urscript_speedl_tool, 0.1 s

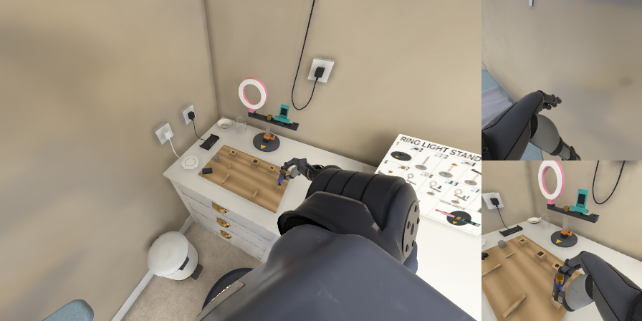R 189 575 413, -52 85 8, 14 -1 99, 17, tips 15 30 124, 23 62 125, 6 62 125, -10 41 57, -22 41 52. L -625 274 -131, -35 62 70, 89 0 45, 96, tips 15 12 123, 21 -106 124, 4 -106 125, -13 -107 122, -28 -104 102. Base. Head -42 49. Camera 703, 0 76 65, 100 0 0

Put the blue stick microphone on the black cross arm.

speedl(in_tool([0.000, 0.000, 0.000, 0.00, 0.00, 0.00]), a=5) # right
rq_move(249) # right
set_thumb([0.000, 0.000, 0.000]) # right
set_index([0.000, 0.000, 0.000]) # right
set_middle([0.000, 0.000, 0.000]) # right
set_ring([-0.004, 0.011, -0.009]) # right
set_little([0.000, 0.000, 0.000]) # right
speedl(in_tool([0.000, 0.000, 0.000, 0.00, 0.00, 0.00]), a=5) # left
rq_move(0) # left
set_thumb([0.000, 0.000, 0.000]) # left
set_index([0.000, 0.000, 0.000]) # left
set_middle([0.000, 0.000, 0.000]) # left
set_ring([0.000, 0.000, 0.000]) # left
set_little([0.000, 0.000, 0.000]) # left
set_base([0.000, 0.000, 0.00])
set_head([0.00, 0.00])
